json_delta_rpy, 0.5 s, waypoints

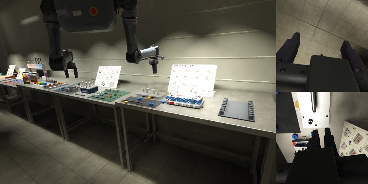R 407 -411 235, 1 -2 -100, 93 -37 1, 14. L 341 361 259, 0 0 -100, -29 -96 0, 94. Base. Camera -1034 -328 505, 95 6 -30, 4 -100 -8

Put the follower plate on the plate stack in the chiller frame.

{"right": {"position": {"x": 2.6, "y": 15.7, "z": -16.0}, "rotation": {"roll": 0.6, "pitch": -0.7, "yaw": -34.1}}, "left": {"position": {"x": 0.1, "y": 0.1, "z": 0.3}}, "base": {"forward": -0.1, "left": -0.2, "turn_left": 0.0}}
